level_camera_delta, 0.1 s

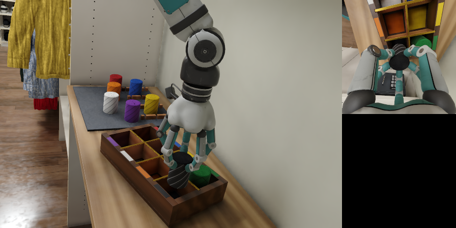R 84 363 560, 0 100 0, 90 0 -44, 43, tips 0 -29 146, 29 -9 146, 18 24 146, -17 25 146, -28 -8 146. Base. Camera 503, 7 42 91, 99 -16 0

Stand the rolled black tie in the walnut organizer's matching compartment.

R500513500500500500485t500507497i488503495m493491495r506492496l510504496 B500500500
